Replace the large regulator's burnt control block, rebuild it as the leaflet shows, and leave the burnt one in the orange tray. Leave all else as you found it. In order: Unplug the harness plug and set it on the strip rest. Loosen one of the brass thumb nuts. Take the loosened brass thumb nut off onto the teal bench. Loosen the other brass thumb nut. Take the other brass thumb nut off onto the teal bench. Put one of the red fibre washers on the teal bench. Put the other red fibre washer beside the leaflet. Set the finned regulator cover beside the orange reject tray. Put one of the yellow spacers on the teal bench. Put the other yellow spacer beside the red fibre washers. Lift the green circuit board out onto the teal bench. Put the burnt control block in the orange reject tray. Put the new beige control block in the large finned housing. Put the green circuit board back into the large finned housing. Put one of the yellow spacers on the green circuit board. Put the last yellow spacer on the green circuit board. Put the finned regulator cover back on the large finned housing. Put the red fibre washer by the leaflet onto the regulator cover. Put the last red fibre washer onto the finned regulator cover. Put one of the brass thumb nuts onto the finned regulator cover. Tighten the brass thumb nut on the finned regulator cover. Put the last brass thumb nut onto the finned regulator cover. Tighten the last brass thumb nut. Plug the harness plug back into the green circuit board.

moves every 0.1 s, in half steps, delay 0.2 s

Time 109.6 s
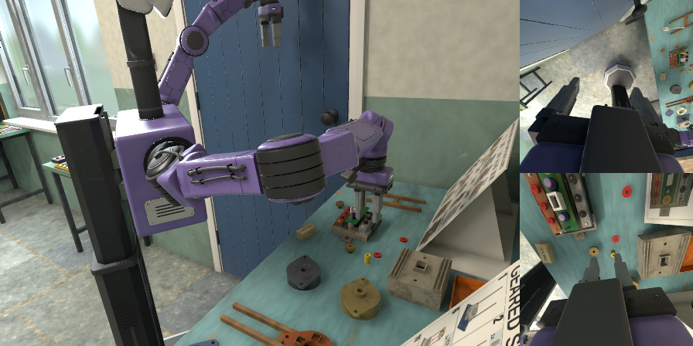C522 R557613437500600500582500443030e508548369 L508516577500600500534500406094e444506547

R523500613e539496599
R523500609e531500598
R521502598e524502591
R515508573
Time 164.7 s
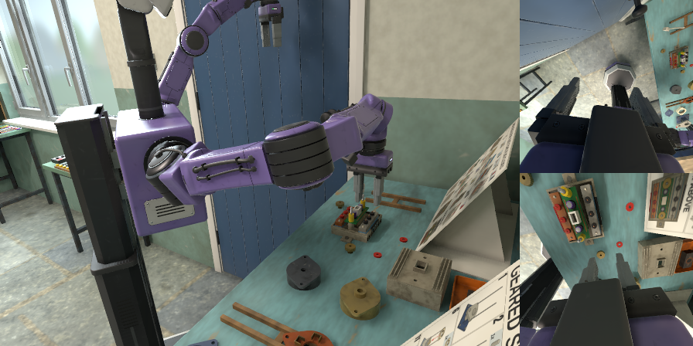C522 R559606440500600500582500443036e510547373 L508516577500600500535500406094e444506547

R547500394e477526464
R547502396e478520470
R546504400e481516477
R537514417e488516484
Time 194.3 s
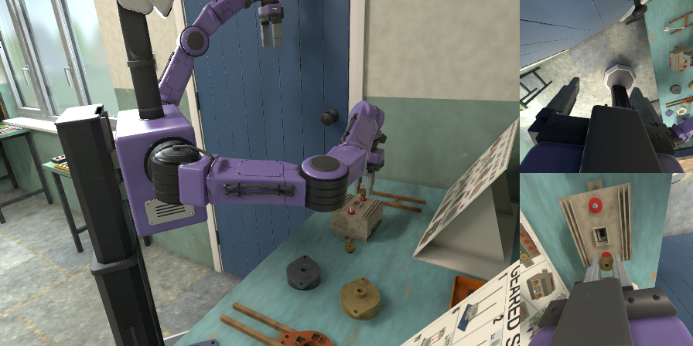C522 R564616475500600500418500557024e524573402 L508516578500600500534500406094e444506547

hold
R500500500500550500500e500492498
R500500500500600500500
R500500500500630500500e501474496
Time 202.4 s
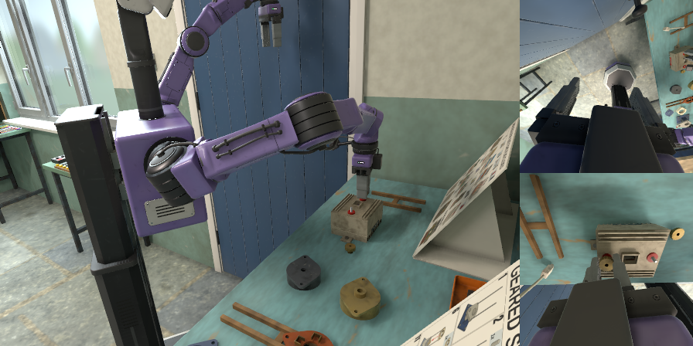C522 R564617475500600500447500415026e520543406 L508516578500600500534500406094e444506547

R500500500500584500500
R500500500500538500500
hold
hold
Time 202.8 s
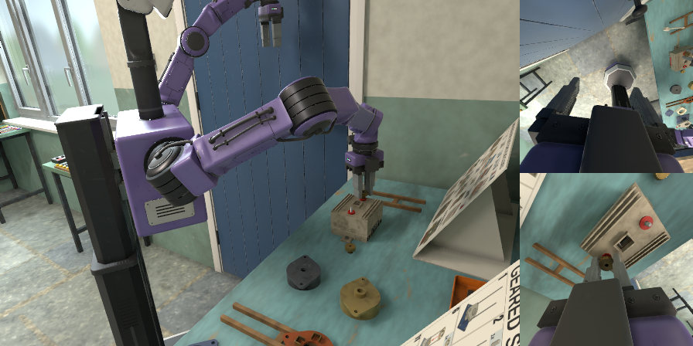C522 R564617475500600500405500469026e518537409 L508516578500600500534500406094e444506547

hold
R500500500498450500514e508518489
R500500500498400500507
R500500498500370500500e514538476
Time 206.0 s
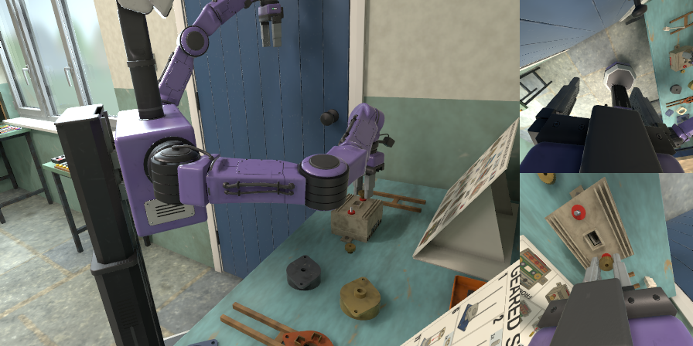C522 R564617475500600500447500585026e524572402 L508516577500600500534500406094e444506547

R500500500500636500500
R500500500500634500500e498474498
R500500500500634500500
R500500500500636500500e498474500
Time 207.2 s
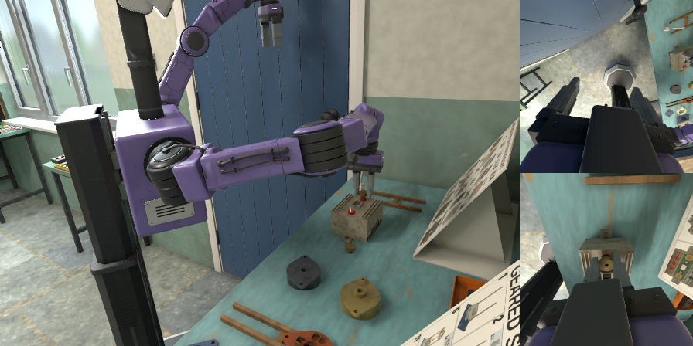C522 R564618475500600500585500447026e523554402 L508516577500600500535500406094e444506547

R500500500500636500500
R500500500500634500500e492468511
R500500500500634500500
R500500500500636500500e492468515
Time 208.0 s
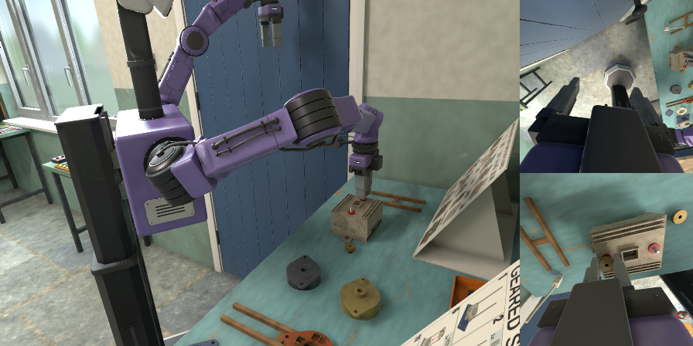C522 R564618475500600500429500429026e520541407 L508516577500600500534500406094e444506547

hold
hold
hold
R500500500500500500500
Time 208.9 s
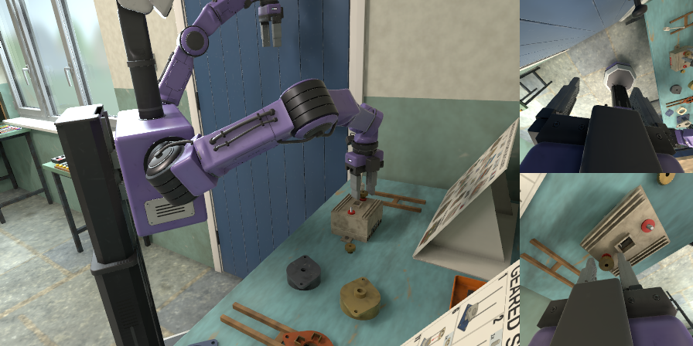C522 R564618475500600500412500453039e519538408 L508516578500600500534500406094e444506547

R500500500500364500500
R500500500500364500500e510538485
R500500500500366500500
R500500500500366500500e508536487
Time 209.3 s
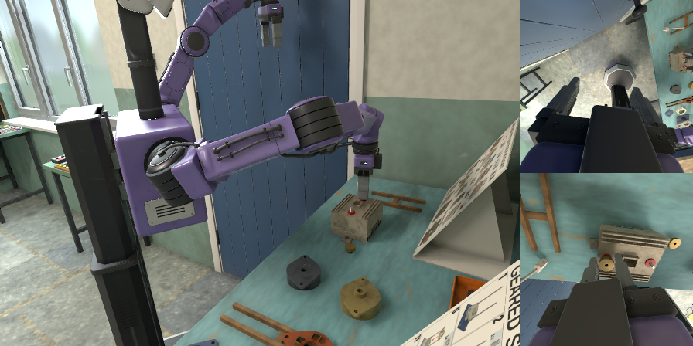C522 R564618475500600500481500402032e521545405 L508516577500600500535500406094e444506547

R500500500500366500500
R500500500500366500500e506536491
R500500500500366500500
R500502500500364500500e505534495
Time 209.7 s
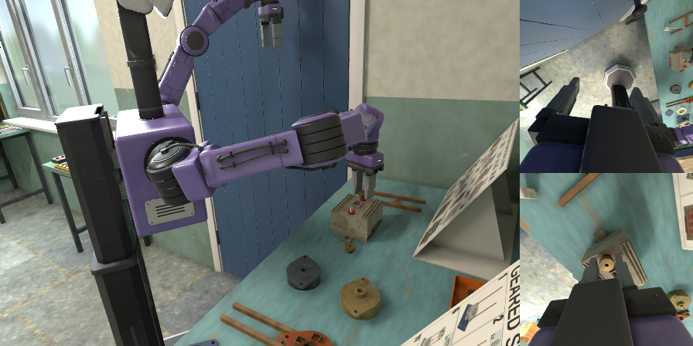C522 R564617475500600500565500424032e523552403 L508516578500600500534500406094e444506547

R500500500500364500500
R500500500500366500500e503534494
R500500500500366498500
R498502500500366498500e502532498
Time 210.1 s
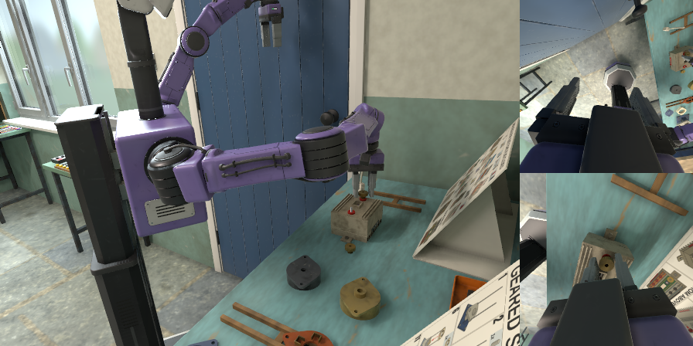C522 R564618475500600500600500503032e523558401 L508516578500600500534500406094e444506547

R498500500500364500500
R500500500500364500500e502532500
R500500500500366500500
R500500500500366498500e500534502
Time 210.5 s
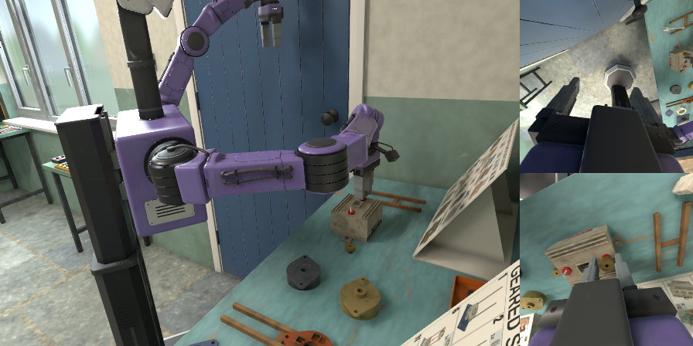C522 R564618475500600500560500580032e524563401 L508516578500600500534500406094e444506547

R500500500500366498500
R500500500500364500500e499532504
R500500500500364500500
R500500500500392500500
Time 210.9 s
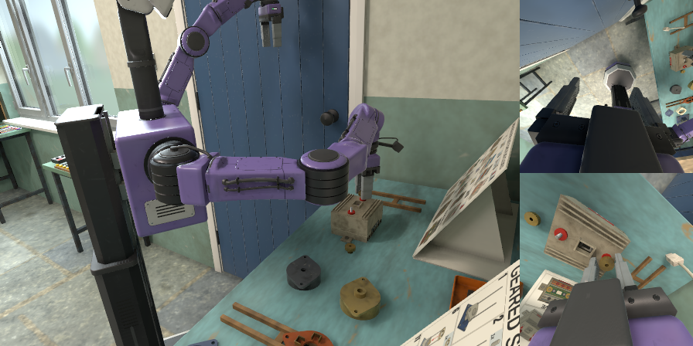C522 R564618475500600500476500597032e524569401 L508516578500600500534500406094e444506547

R500500500500440500500e498516502
R500500500500506500468
R498500500500572500500
R500500500500616500500e501476496
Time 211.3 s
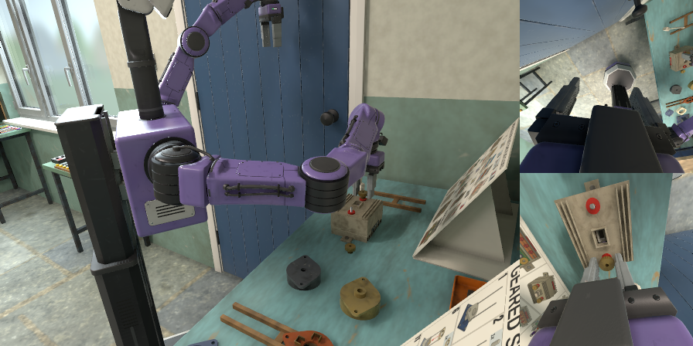C522 R564617475500600500419500558032e524573402 L508516578500600500534500406094e444506547

R500500500500632500500
R500500500500636500500e500474498
R500500500500636500500
R500500500500636500500e498472500
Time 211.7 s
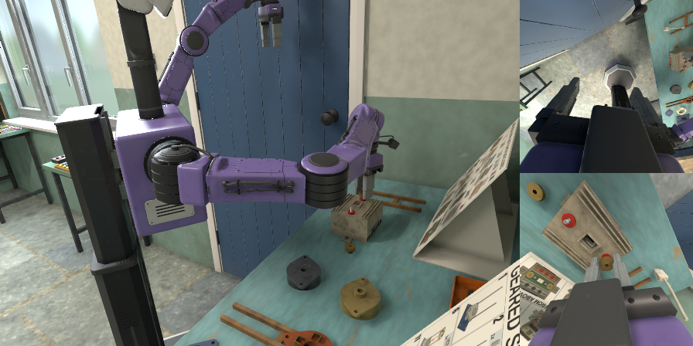C522 R564618475500600500467500594026e524570401 L508516578500600500535500406094e444506547

R500500500500634500500
R500500500500634500500e500474502
R500500500500634500500
R500500500500636500500e498472502
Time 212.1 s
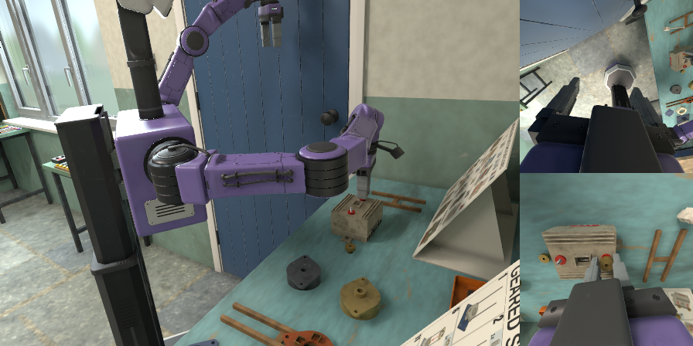C522 R564618475500600500553500585026e524564401 L508516577500600500534500406094e444506547

R500500500500636500500
R500500500500636500500e497472504
R500500500500634500500
R500500500500634500500e495470505
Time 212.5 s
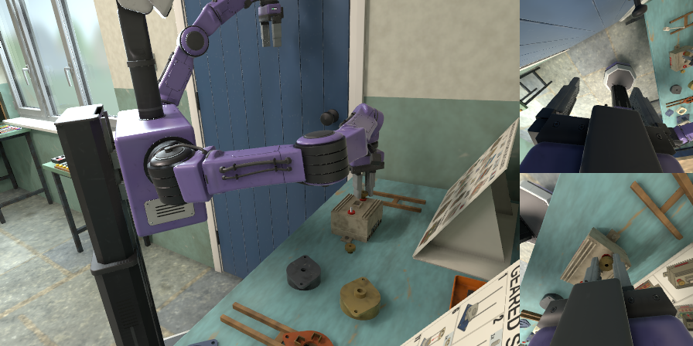C522 R564618475500600500599500511026e524558401 L508516577500600500534500406094e444506547

R500500500500634500500
R500500500500636500500e495470507
R500500500500636500500
R500500500500636500500e493470509
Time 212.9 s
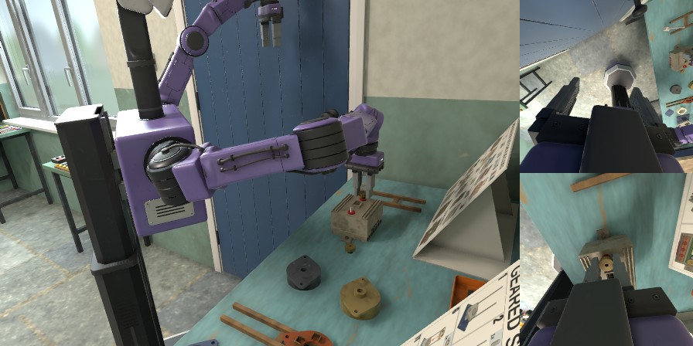C522 R564618475500600500571500430026e523552403 L508516578500600500534500406094e444506547

R500500500500634500500
R500500500500634500500e492470513
R500500500500634500500
R500500500500636500500e489466517
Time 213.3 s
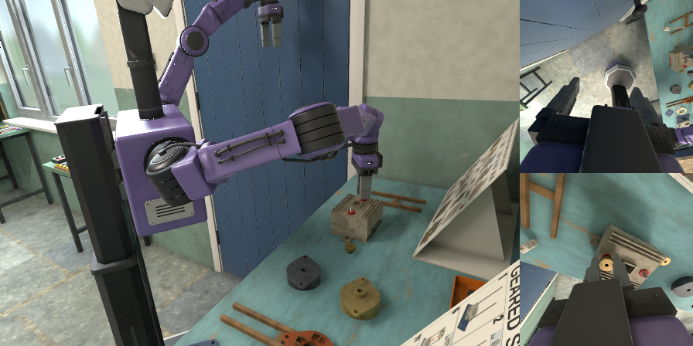C522 R564618475500600500489500401026e521546405 L508516578500600500534500406094e444506547

R500500500500636500500
R500500500500608500500e490472515
R500500500500560500500
hold
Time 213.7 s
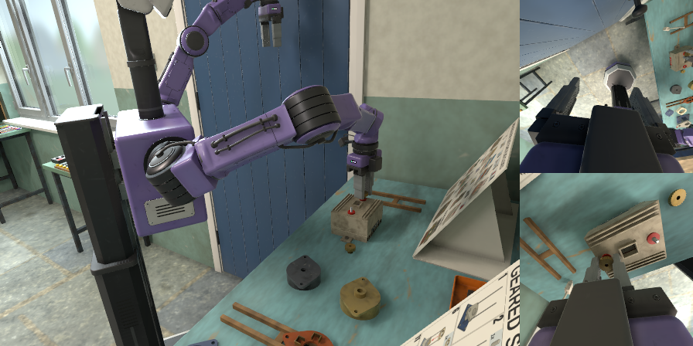C522 R564618475500600500415500447026e519539408 L508516578500600500534500406094e444506547

hold
hold
R500500500500450500514
R500500500500400500507e510528485
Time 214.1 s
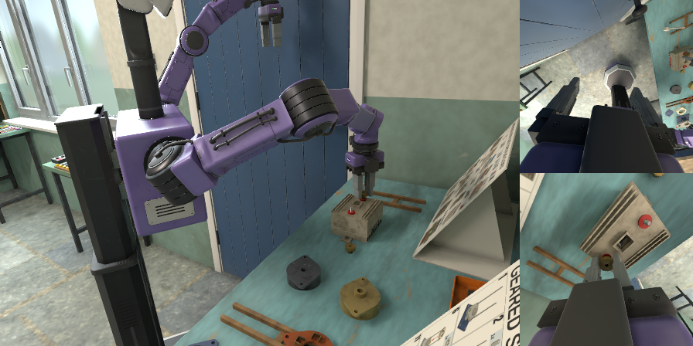C522 R564618475500600500404500471026e519537409 L508516578500600500534500406094e444506547

R500500500500370498500
R500500498500366498500e513538480
R500500500500366500500
R500500500498366500500e510540485
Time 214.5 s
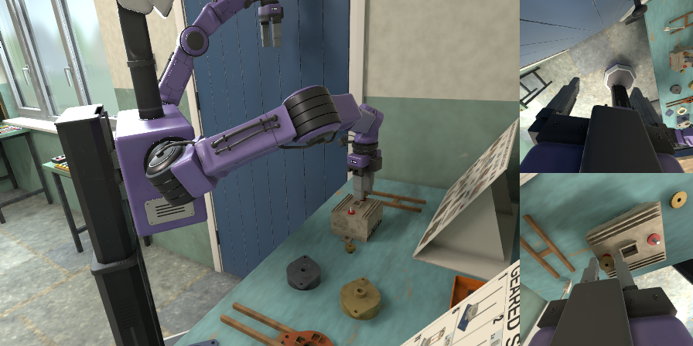C522 R564618475500600500431500427033e520541407 L508516578500600500534500406094e444506547

R500500500500364500500
R500500500500364500500e508538487
R500500500500366500500
R498500500500366500500e506534489
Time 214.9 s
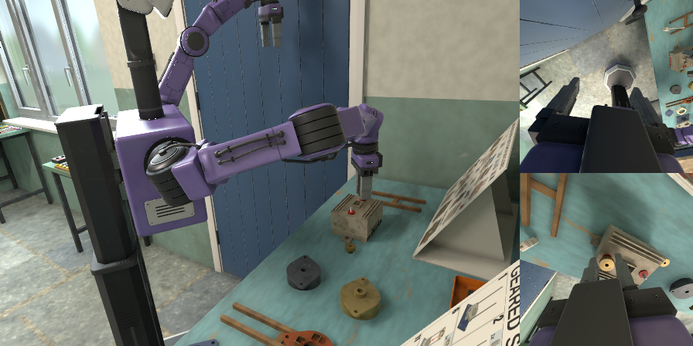C522 R564618475500600500514500401033e522548404 L508516578500600500535500406094e444506547

R498500500500366500500
R500500500498364500500e505534495
R500500500498366500500
R500502500500366500500e503534494
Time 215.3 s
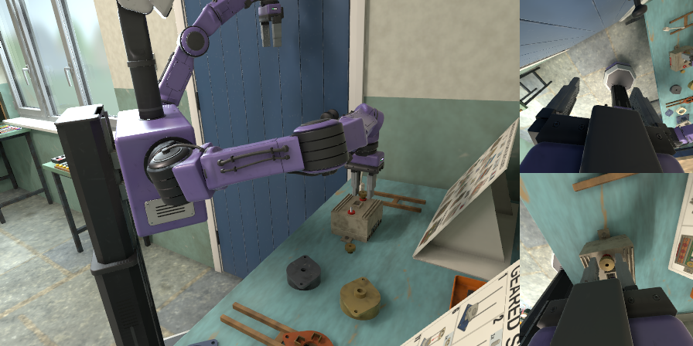C522 R564618475500600500586500449033e523554402 L508516578500600500534500406094e444506547

R500500500500366500500
R500500500500364500500e503532496
R500500500500364500500
R500502500500366500500e500532498
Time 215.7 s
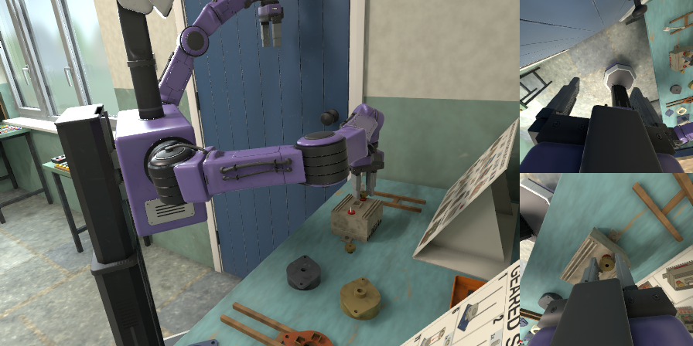C522 R564618475500600500594500535033e524560401 L508516578500600500534500406094e444506547

R500500500500366500500
R500500500500366500500e500532500
R500500500500364500500
R500500500500364500500e500534502
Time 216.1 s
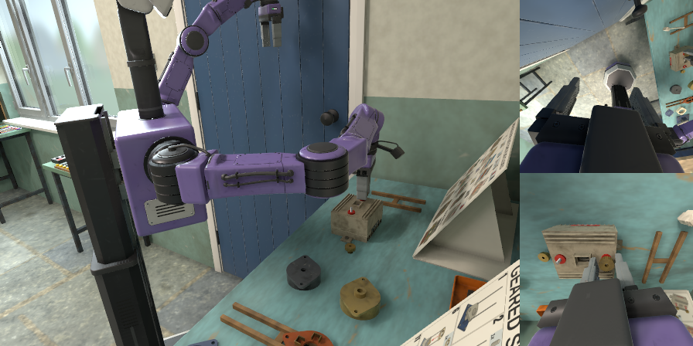C522 R564618475500600500531500595033e524566401 L508516578500600500534500406094e444506547

R500500500500366500500
R500500500500374500500e497532504
R500500500500416500500
R498500500500468500468
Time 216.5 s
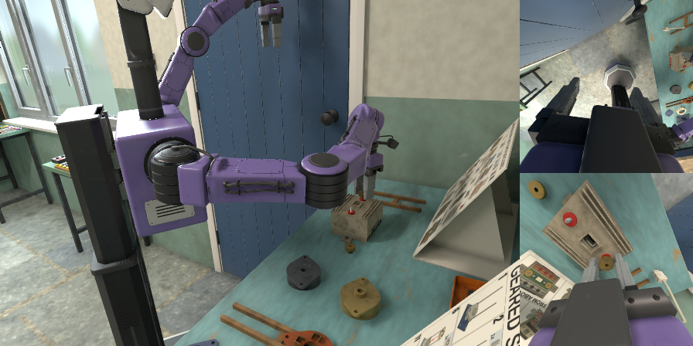C522 R564618475500600500445500583033e524572402 L508516578500600500534500406094e444506547

R500500500500536500500
R500500500500588500500
R500500500500616500500e501476494
R500500500500624500500
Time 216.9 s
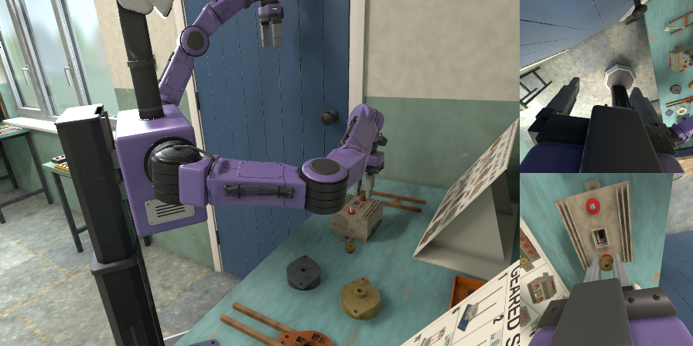C522 R564618475500600500424500564024e524573402 L508516578500600500534500406094e444506547

R500500500500624500500e501478496
R500500500500624500500
R500500500500624498500e500476498
R500500500500624498500
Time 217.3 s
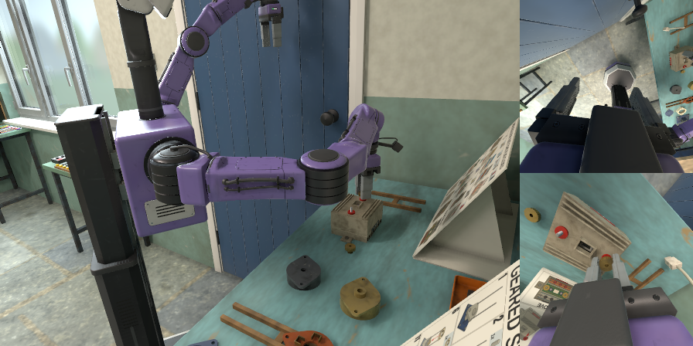C522 R564618475500600500492500600024e524568401 L508516578500600500534500406094e444506547

R500500500500624500500e498476498
R500500500500624500500
R500500500500624500500e498474500
R500500500500624500500
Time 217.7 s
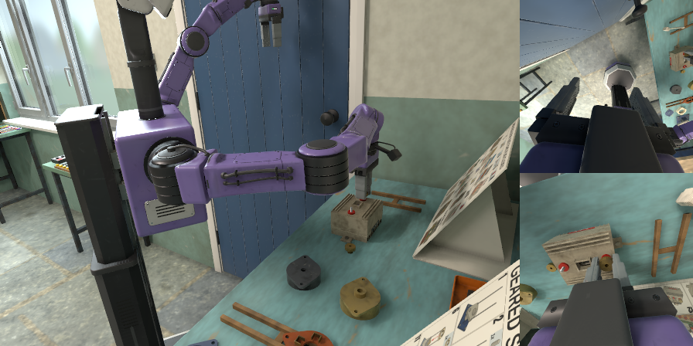C522 R564618475500600500568500574024e524563401 L508516578500600500534500406094e444506547

R500500500500622500500e497474504
R500500500500622500500
R500500500500624500500e496476501
R500500500500616500500
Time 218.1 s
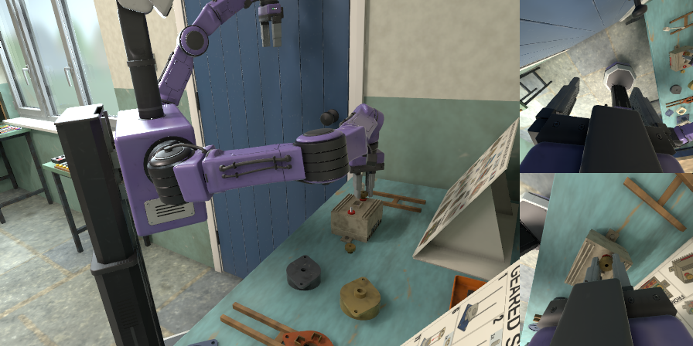C522 R564618475500600500600500501024e523558402 L508516578500600500534500406094e444506547

R500500500500578500500
R500500500500536500500
hold
hold
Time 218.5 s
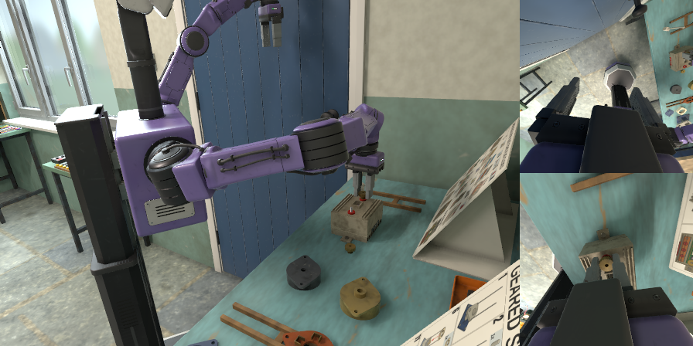C522 R564618475500600500576500435024e523553402 L508516578500600500534500406094e444506547

hold
R500500500500526500500
R500500500500552500500e498490502
R500500500500568500500
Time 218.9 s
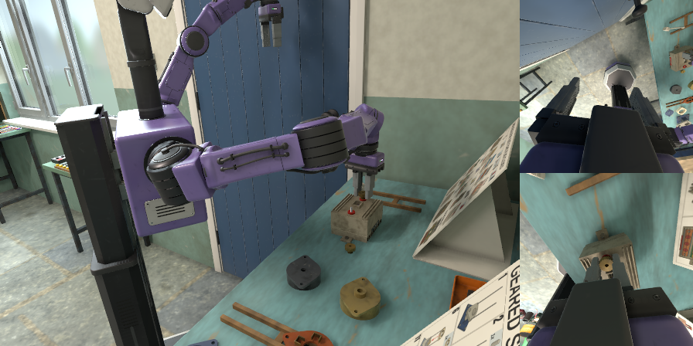C522 R564618475500600500573500432024e523553403 L508516578500600500534500406094e444506547

R500500500500570500500
R500500500500570500500e497486504
R500500500500570500500
R500500500500570500500
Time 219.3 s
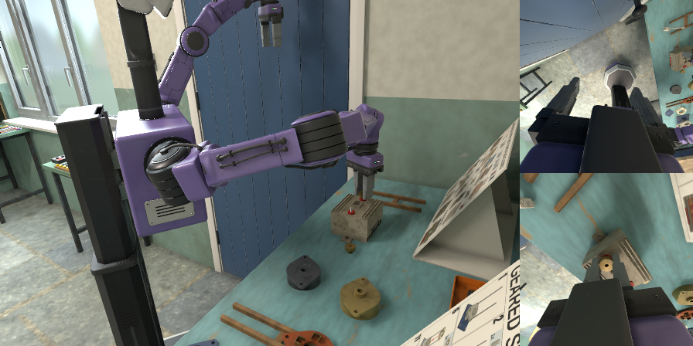C522 R564618475500600500542500409024e522550403 L508516577500600500534500406094e444506547

R500500500500572500500e495482505
R500500500500572500500
R500500500500572500500
R500500500500572500500e495484507
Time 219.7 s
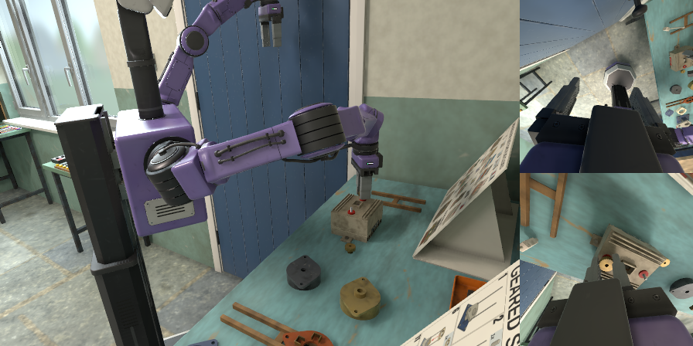C522 R564618475500600500496500400024e522547404 L508516578500600500534500406094e444506547

R500500500500570500500
R500500500500556500500
R500500500500478500500
hold
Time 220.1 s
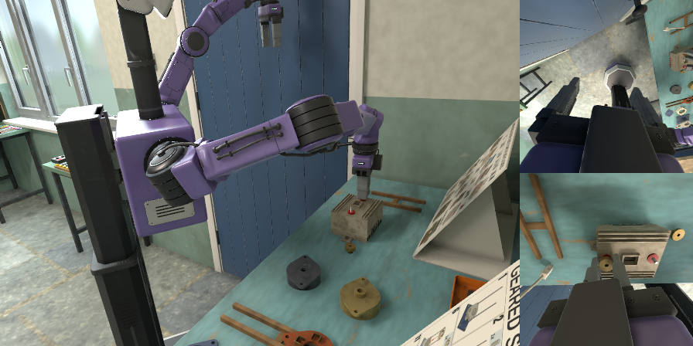C522 R564618475500600500453500412024e521544406 L508516578500600500535500406094e444506547

hold
hold
hold
R500500500500496500514
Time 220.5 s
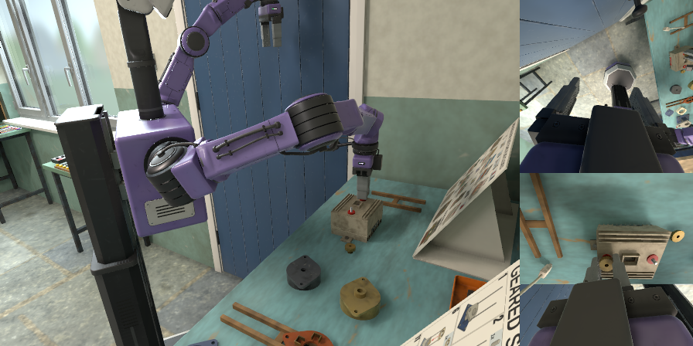C522 R564618475500600500460500408024e520543406 L508516578500600500534500406094e444506547

R500500500500496500512
hold
hold
hold
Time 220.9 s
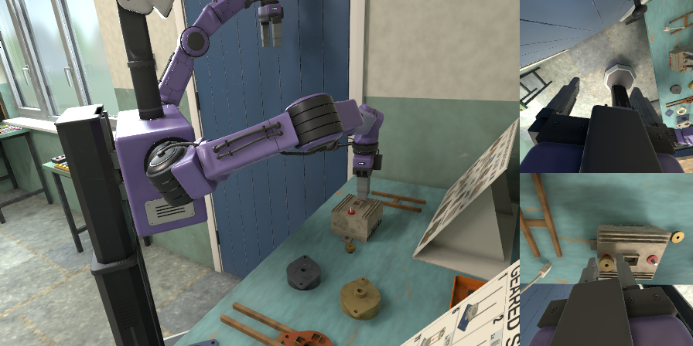C522 R564618475500600500461500408036e521543406 L508516578500600500534500406094e444506547

hold
R500486500500474500500e501504494
R500472498500444500500e502508488
R497462491500412500500e501510480
R491464480500392500500e501512470
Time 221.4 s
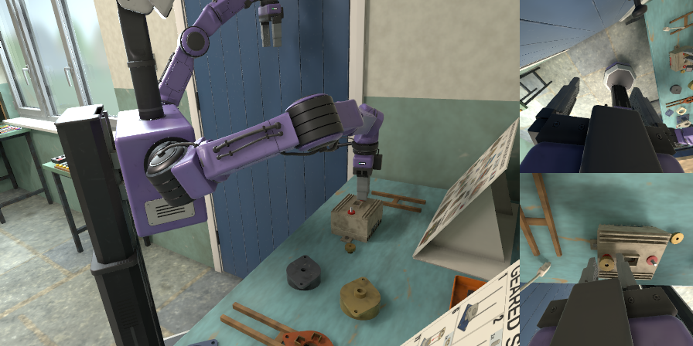C522 R564617475500600500466500406036e521544405 L508516578500600500534500406094e444506547

R483474465500380500500e497516453
R477488452500378500500e495524441
R474498443498378500500e492528434
R475500441498378500500e490530436
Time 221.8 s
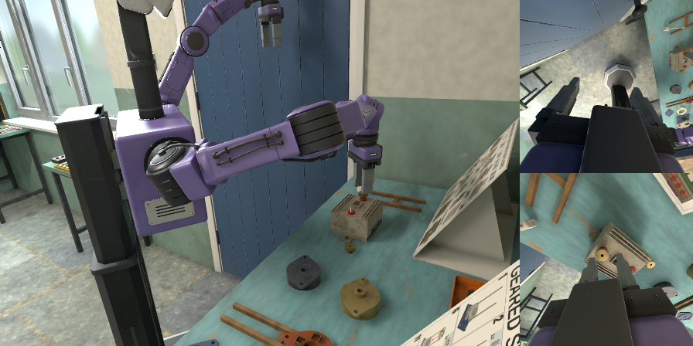C522 R563611472500600500531500405036e521546399 L508516578500600500534500406094e444506547

R475500441498376500500e486528437
R473502441500376502500e482532436
R473502441500378502500e479530440
R473500441498378502500e477532442
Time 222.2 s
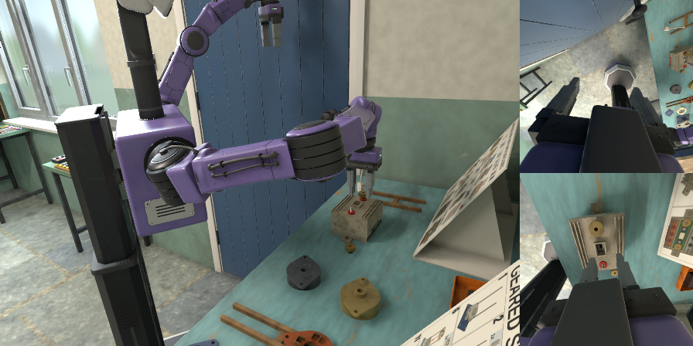C522 R558610461501600500591499458036e518551386 L508516577500600500534500406094e444506547

R473500441498378500500e474528445
R473500443498376500500e472528447
R476504446500378502500e471528451
R478512450500378502500
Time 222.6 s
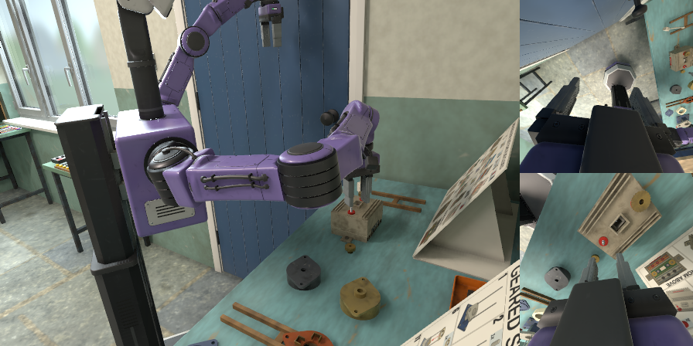C522 R553610449501600500593499537036e514557375 L508516577500600500534500406094e444506548

R482522459500378502500
R485530469498376500500
R491540480498376500500e489530482
R494550489500378500500
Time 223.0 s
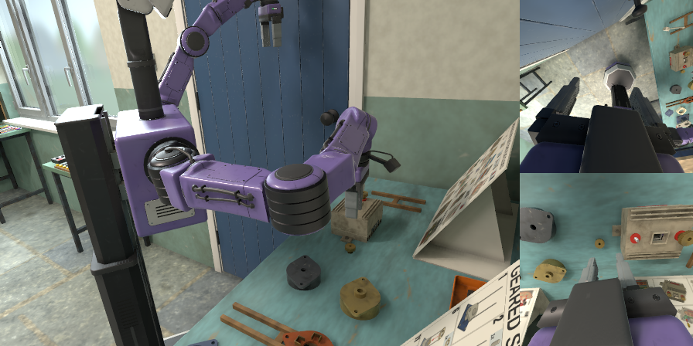C522 R549612440500600500537500593036e508562366 L508516577500600500534500406094e444506547

R499558496500380502500
R500560498500384500500
R500550500500402500500
R498538500500424500500e498522500
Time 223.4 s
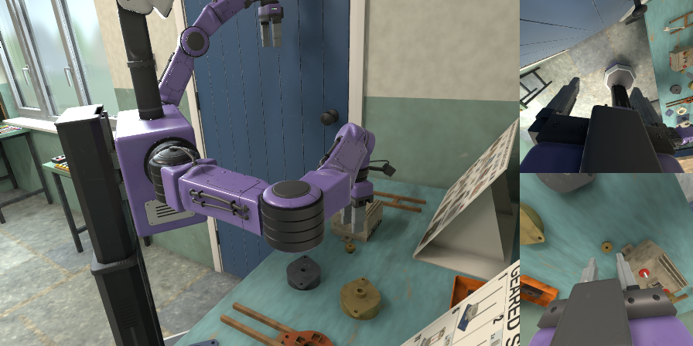C522 R547621437500600500458500591036e507568364 L508516578500600500534500406094e444506547

R498520500500456500500
hold
hold
R500500500
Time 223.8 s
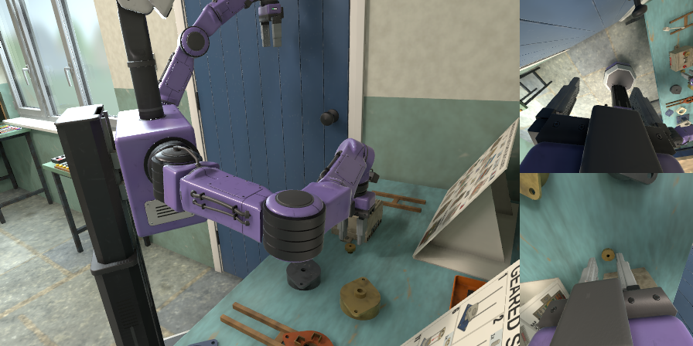C522 R547629437500600499418500557036e507572364 L508516578500600500534500406094e444506547

hold
R498508502
R496522501
R494532501502500500500
R496534501
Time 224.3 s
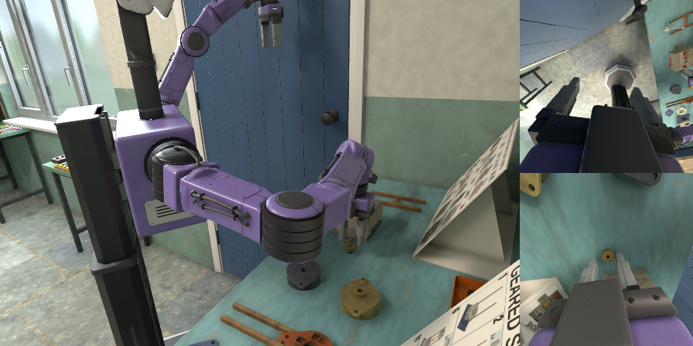C522 R547630437500600500417500556036e506572364 L508516578500600500534500406094e444506547

R498526500
R500516500
hold
hold
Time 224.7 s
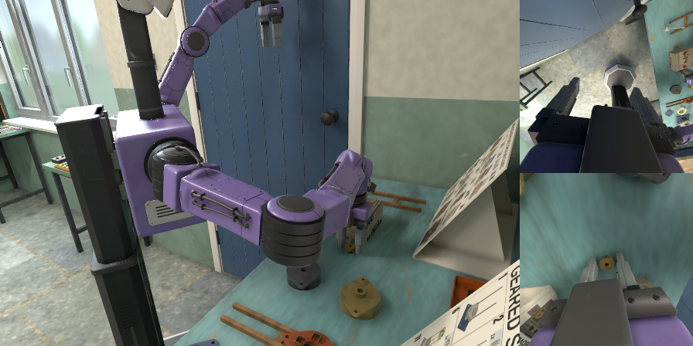C522 R546636437500600500417500556036e506574363 L508516577500600500534500406094e444506547

hold
R498498500500500500464
hold
R500500500
hold
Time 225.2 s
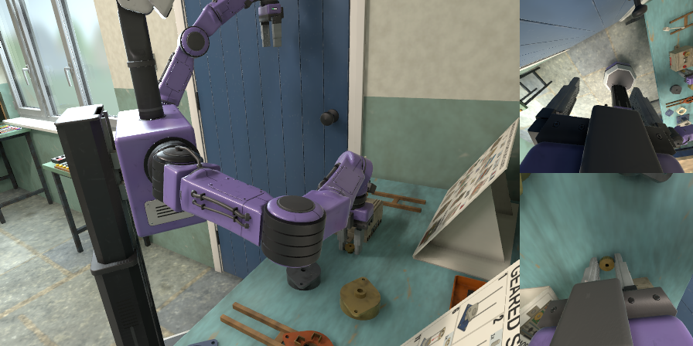C522 R546637437500600501417500556025e506574363 L508516578500600500534500406094e444506547

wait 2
R500472500500492500500
R500444500500484500500
R500410500500474498500
R499396504500470500500e504476503
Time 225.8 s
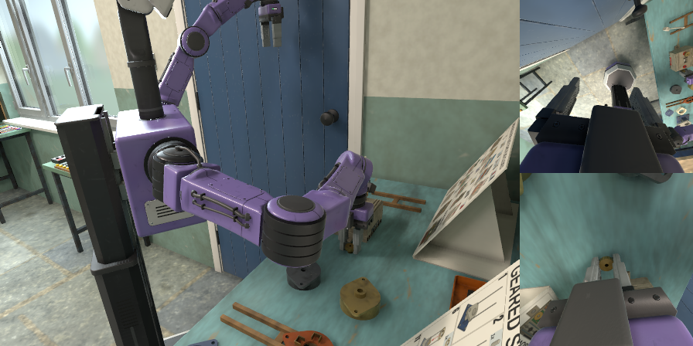C522 R546635437500600501416499555025e506573363 L508516577500600500534500406094e444506547

R505402521498466500500
R511426544498466502500
R519458574498466500500
R524482591500468500500
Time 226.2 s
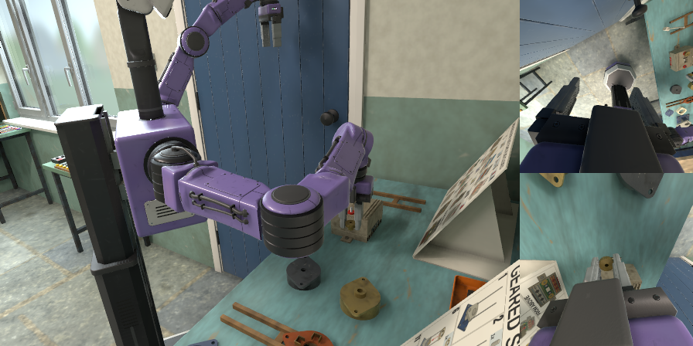C522 R547618438501600501408500538025e507569364 L508516577500600500534500406094e444506547

R521500582500472500500
R515506559502480498500
R508506530502490498500
R502502510
